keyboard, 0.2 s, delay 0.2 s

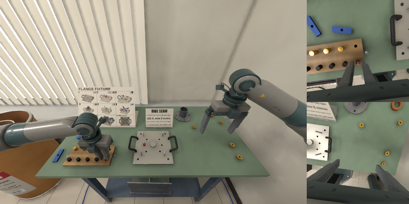R 306 404 325, 0 100 0, 100 0 0, 128. L -262 560 273, 0 100 0, 100 0 0, 25. Base. Head 0 35. Camera 757, 0 58 81, 100 0 0

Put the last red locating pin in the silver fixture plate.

L> f1
